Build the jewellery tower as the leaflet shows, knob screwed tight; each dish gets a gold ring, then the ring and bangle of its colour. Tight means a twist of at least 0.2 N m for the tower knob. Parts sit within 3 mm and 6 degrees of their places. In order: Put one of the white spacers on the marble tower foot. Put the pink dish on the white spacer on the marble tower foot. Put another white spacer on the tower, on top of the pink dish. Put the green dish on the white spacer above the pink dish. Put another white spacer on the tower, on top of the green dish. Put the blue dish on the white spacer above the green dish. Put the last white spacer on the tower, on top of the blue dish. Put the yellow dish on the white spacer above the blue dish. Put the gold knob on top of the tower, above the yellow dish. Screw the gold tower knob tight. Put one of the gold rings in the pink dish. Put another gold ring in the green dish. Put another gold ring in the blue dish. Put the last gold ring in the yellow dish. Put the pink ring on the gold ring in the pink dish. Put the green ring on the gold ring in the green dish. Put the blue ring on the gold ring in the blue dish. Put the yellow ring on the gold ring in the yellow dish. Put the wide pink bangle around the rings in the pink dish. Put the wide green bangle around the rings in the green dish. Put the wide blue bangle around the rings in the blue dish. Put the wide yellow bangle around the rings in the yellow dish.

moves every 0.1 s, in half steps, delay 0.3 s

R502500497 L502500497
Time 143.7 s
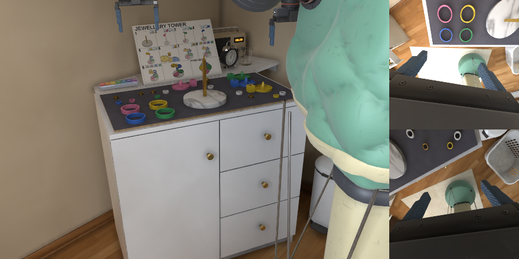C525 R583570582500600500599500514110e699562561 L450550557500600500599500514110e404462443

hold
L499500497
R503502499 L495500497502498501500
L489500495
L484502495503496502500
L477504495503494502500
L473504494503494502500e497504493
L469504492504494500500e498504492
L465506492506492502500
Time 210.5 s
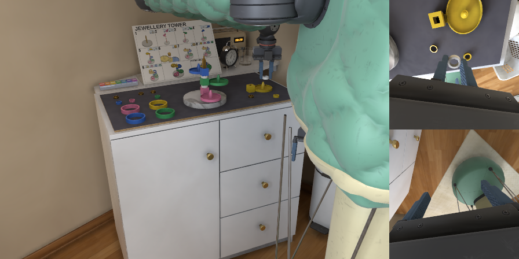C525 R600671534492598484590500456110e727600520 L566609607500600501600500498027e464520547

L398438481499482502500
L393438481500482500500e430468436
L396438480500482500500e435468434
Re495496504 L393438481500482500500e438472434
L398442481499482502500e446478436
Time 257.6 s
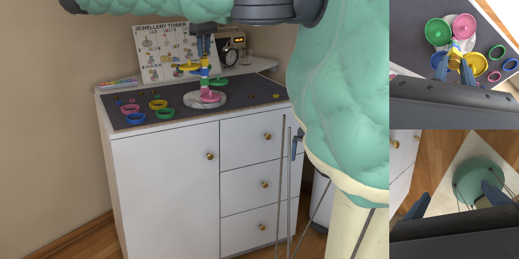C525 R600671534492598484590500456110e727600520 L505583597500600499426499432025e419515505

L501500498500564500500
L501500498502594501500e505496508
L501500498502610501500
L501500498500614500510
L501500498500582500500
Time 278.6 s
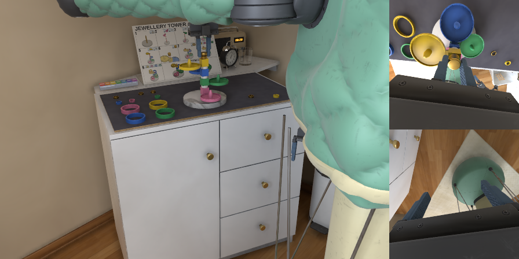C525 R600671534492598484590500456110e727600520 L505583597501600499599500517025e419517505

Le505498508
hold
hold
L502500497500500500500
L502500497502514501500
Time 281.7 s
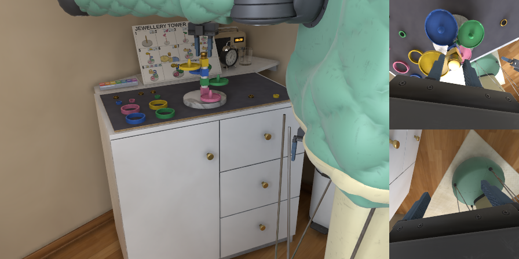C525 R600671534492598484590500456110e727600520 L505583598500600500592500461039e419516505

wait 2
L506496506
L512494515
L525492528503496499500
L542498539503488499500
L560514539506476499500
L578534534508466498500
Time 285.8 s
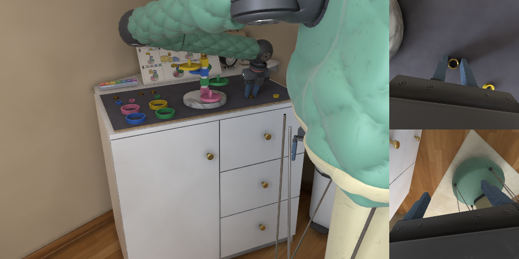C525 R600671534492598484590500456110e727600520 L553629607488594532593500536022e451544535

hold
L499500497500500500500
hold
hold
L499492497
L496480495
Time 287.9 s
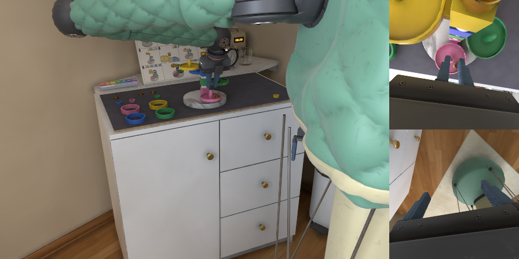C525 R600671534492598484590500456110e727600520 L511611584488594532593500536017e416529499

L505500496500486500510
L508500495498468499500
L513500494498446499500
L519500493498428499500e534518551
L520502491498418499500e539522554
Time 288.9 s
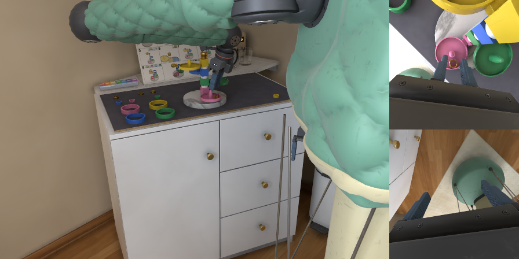C525 R600671534492598484590500456110e727600520 L514612583472595515546500589027e423535508

L501516498
L501508498500496500500
L501500498
L501500498
hold
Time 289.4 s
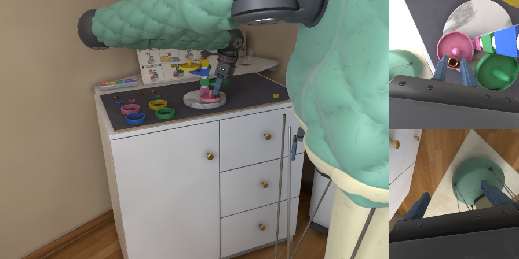C525 R600671534492598484590500456110e727600520 L515617582471596505517500598027e427541511

hold
hold
L503500499
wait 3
L501504498
L499508497
L499512497
L499512497
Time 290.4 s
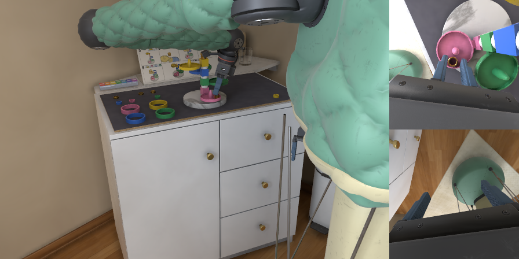C525 R600671534492598484590500456110e727600520 L515617582471596505517500598027e427541512

L501512498
L501510498
L501510498
L501508498
L501506498
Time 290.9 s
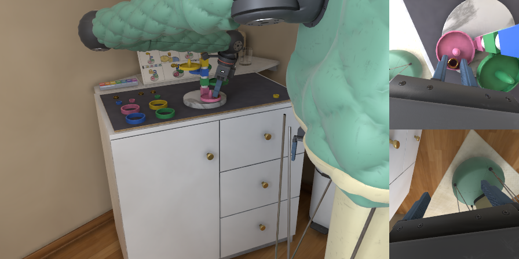C525 R600671534492598484590500456110e727600520 L515619582471596505517500598027e428542511

hold
L501502498500500500490
hold
hold
hold
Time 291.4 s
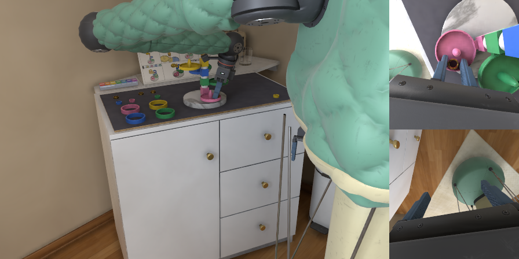C525 R600671534492598484590500456110e727600520 L515621582471596505517500598027e428543511

hold
L501500498500500500494
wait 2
L501494498
L501484498500502500500
L498470499500508500500
L496460500502518501500e493472500
L492460502502536501500e485466493
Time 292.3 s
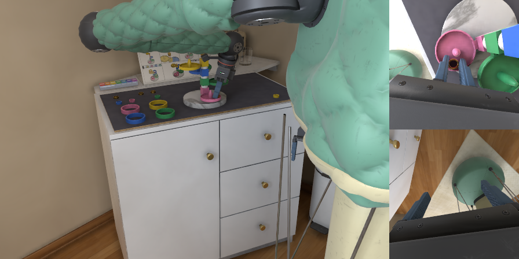C525 R600671534492598484590500456110e727600520 L515620582471596505518500598022e428543511

L488466504500552500500e479466484
L481482504498564499500e476470475
L478494505500570500500
L481504504500554500500
L489506502500534500500
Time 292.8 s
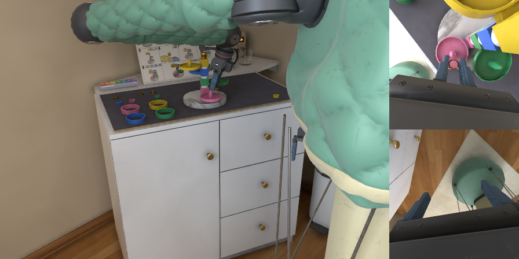C525 R600671534492598484590500456110e727600520 L513611583474596513546500589022e424536509

L497504501500516500500
hold
hold
hold
L501500498
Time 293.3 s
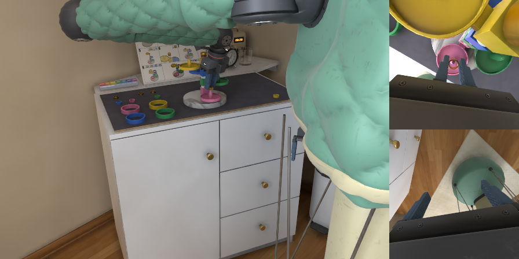C525 R600671534492598484590500456110e727600520 L509612584480596521573500568022e419533502

hold
L501504498
L501510498
L501520498
L503528499
L503532499
L501530498
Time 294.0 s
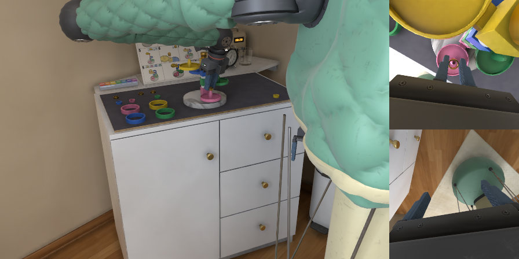C525 R600671534492598484590500456110e727600520 L509613584480596521573500568022e419533502

L501526498e506506509
L501518498502500501512
hold
hold
hold
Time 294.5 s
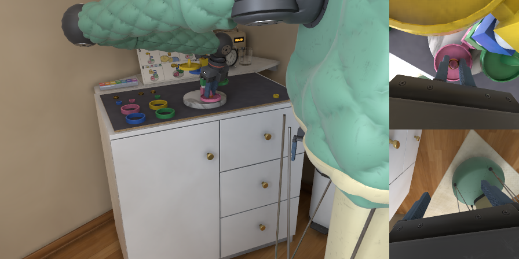C525 R600671534492598484590500456110e727600520 L509620584480596521573500568022e420536503

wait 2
L502494494
L503484488
L501464479
L497446475500500500507
L488424478498502499500e481462481
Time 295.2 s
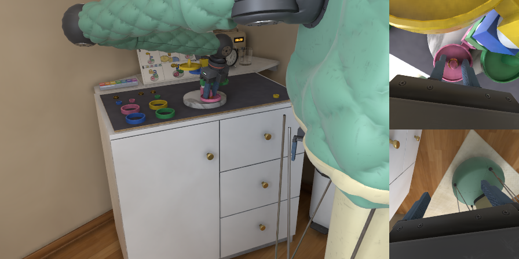C525 R600671534492598484590500456110e727600520 L509620584480596522573500568034e420536503

L480406483e477452476
L469392489498502499500e476448470
L463388495498504499500e479448470
L454392508497502498500
L451410521495502497500
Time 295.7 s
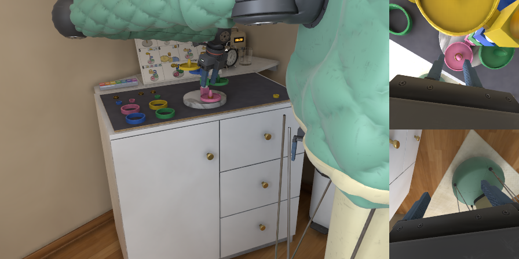C525 R600671534492598484590500456110e727600520 L507604579481596522574500567041e415529497

L437436542492500495500
L428464560491498492500
L422492573489500491500e503492507
L422514576489504491500e508498517
L425540575490510493500
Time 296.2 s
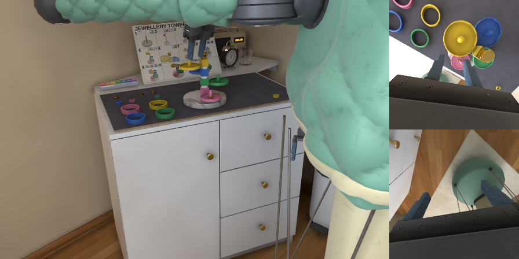C525 R600671534492598485590500456110e727600520 L494580583484597519575500566041e410518488

L431560570492516495500
L432574568493520496500
L433580564493520496500
L435582563493522496500e527528546
L435584563493522496500e531528551
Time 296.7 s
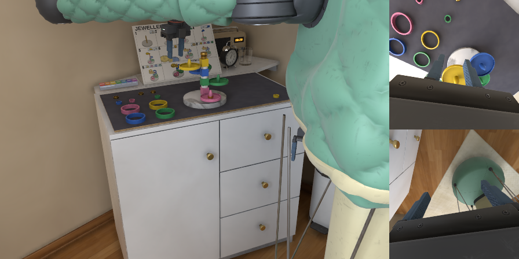C525 R600671534492598484590500456110e727600520 L472587604493599509580500560041e412521492

L438582562495522497500
L436586561495522497500
L446574553497518498500
L459564545496514500500
L476542530
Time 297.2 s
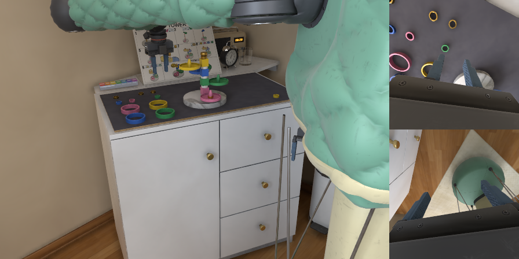C525 R600671534492598484590500456110e727600520 L456606619499600503589500545041e417527500

L487526516
L497512505
L501504498
hold
hold
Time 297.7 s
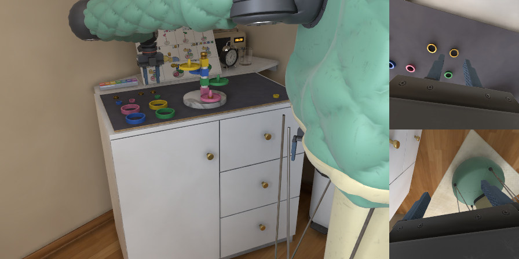C525 R600671534492598484590500456110e727600520 L446620630501600500593500536041e423534509

hold
hold
hold
L504498498
hold
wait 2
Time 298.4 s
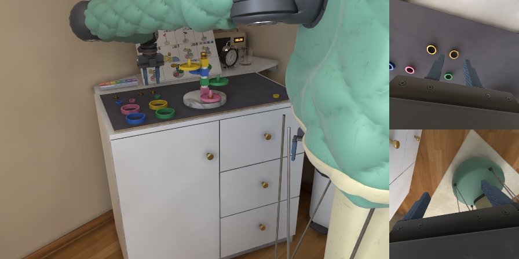C525 R600671534492598484590500456110e727600520 L446621630500600500593500536041e424534509

L501508498500502500500
L501518498
L501534498e517512518
L503542499
L504538498
L504526498500500500477
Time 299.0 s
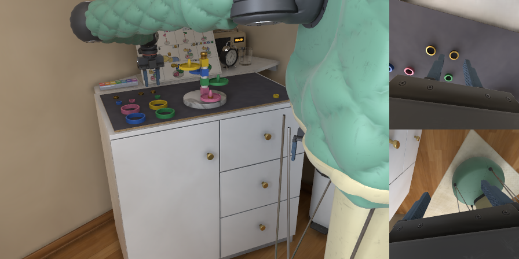C525 R600671534492598484590500456110e727600520 L446623630500600500594500535041e424535509

L502514497
hold
hold
hold
L503500499
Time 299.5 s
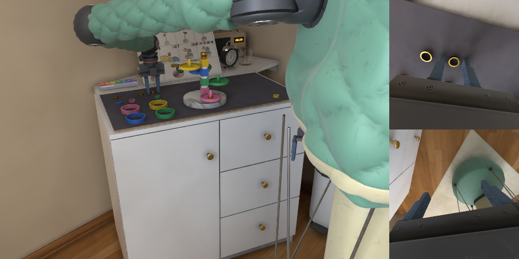C525 R600671534492598484590500456110e727600520 L446630630500600500594500535024e425538510

L503500499502500501494
hold
hold
L503490499
L506476499
L519456496500502500500
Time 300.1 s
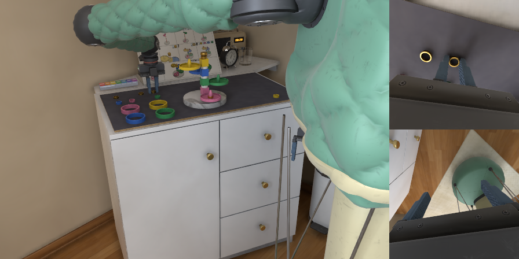C525 R600671534492598484590500456110e727600520 L446630630500600500594500535022e425538510

L538438493498504499500
L562424492498508499500e507470519
L582418491498512499500
L595414490500516500500
L601416487500518500500
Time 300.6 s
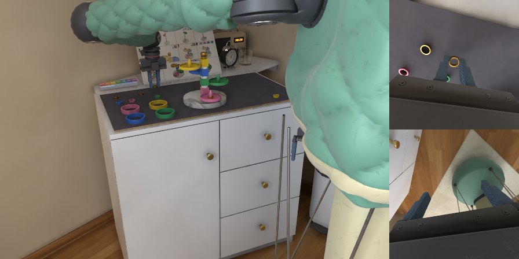C525 R600671534492598484590500456110e727600520 L450622630500600500594500534022e424535509

L606424483502526501500e516472527
L611432479502536501500e518472528
L616442475504548500500e517478525
L621450471507556500500e520490527
L621460464506560499500e518490524
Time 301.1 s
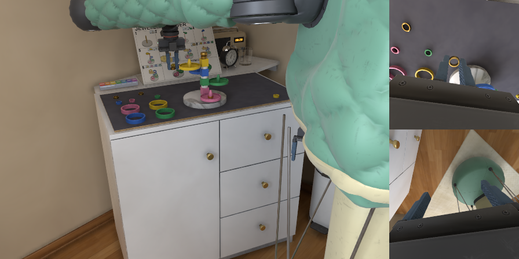C525 R600671534492598484590500456110e727600520 L473602627500600501598500519022e424526511

L609478456504558498500e518494524
L597506446500556500500
L585532436496554502500
L567550434493546503500
L549554439493538503500
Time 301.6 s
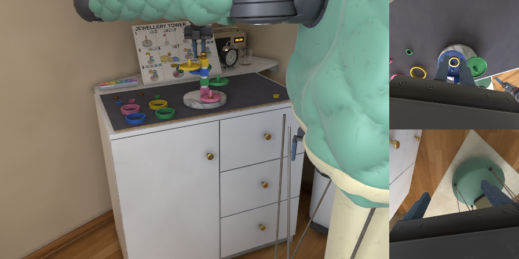C525 R600671534492598484590500456110e727600520 L503590619502600505596500472022e427522515

L530542453493524503500
L515528469496512502500
L506512487
L502504494500502500500
L501500498
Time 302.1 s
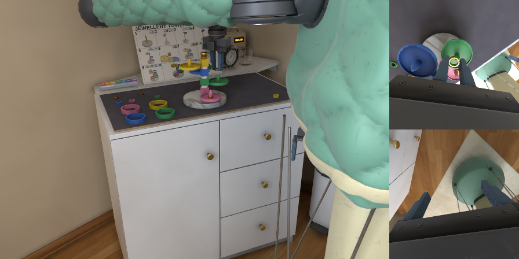C525 R600671534492598484590500456110e727600520 L518600604500600500579500439022e429526517

hold
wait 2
L501504498
L502510497
L502520497e507506507
L502528497e507508507
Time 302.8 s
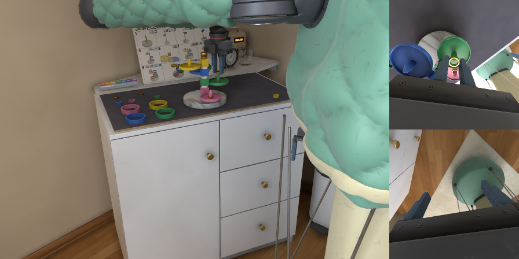C525 R600671534492598484590500456110e727600520 L519602603500600500577500437022e429527517

L501532498e509512508
L501534498e509518508
L501526498e509514508
L501518498500500500512
L501508498
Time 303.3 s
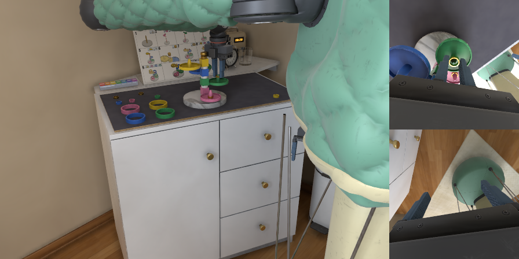C525 R600671534492598484590500456110e727600520 L519607603500600500577500437022e429529517

hold
hold
hold
hold
L502490501
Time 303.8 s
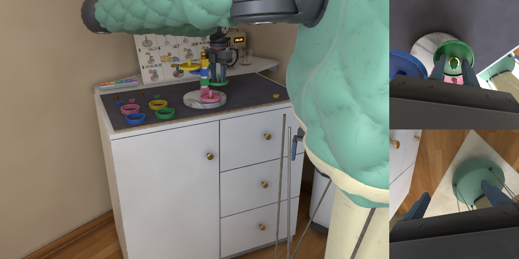C525 R600671534492598484590500456110e727600520 L519611603500600500577500437034e430531517

L501480503
L500462507
L496448509502498501507
L486432515502496501500
L473422520501494498500e494462498
L453416529501492498500
